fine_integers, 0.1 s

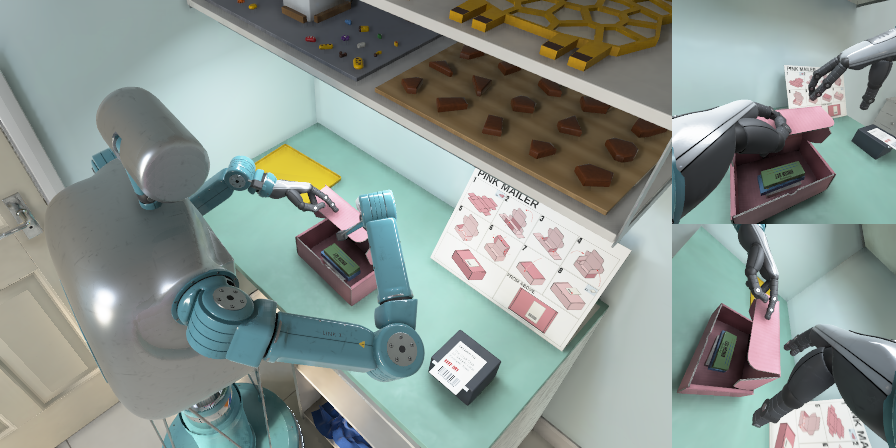R 491 -87 1054, 20 -2 -98, 41 91 7, 96, tips 15 -12 123, 21 105 125, 4 106 125. L 421 56 1011, 5 -75 -66, -100 -2 -6, 0, tips 33 -78 95, 27 -105 124, 6 -40 64. Base. Camera -48 -737 1962, 38 57 -73, 81 -58 -3
49102,-8670,105424,6257,28748,351,9600,1512,-1191,12291,2095,10488,12450,399,10622,12524,42059,5626,101127,17251,-17414,8481,0,3289,-7757,9492,2717,-10471,12361,552,-4034,6402,0,0,0

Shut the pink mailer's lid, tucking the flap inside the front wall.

50010,-7589,104693,9128,29686,306,9600,1521,-1262,12264,2093,10608,12434,403,10641,12522,41358,5403,100228,17331,-17256,8375,0,3291,-7829,9438,2492,-10336,12440,552,-4032,6414,-11,-6,0
